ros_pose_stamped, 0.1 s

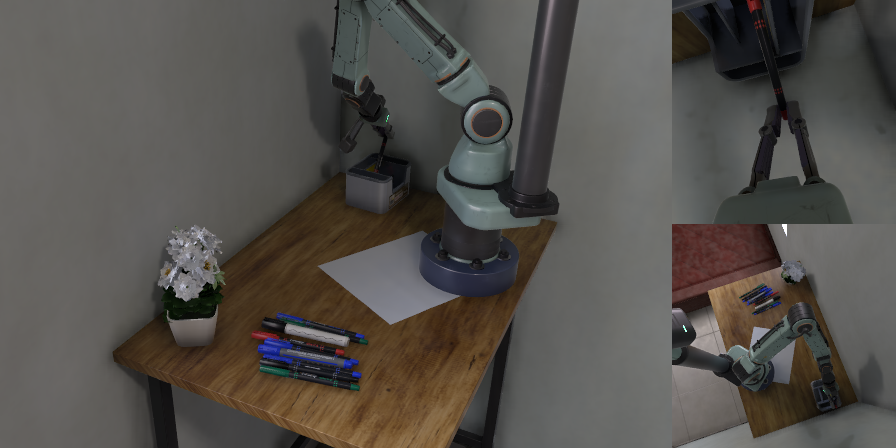R 61 -346 137, -45 -61 -65, 79 -62 3, 8. Camera 463 1002 661, -19 -86 -47, -98 21 2
pose: {position: {x: 0.0608, y: -0.3458, z: 0.1366}, orientation: {x: 0.820, y: 0.390, z: -0.370, w: 0.197}}
gripper: {position: 0.0081}

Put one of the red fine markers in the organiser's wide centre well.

pose: {position: {x: 0.0615, y: -0.3454, z: 0.1322}, orientation: {x: 0.820, y: 0.391, z: -0.369, w: 0.197}}
gripper: {position: 0.0000}
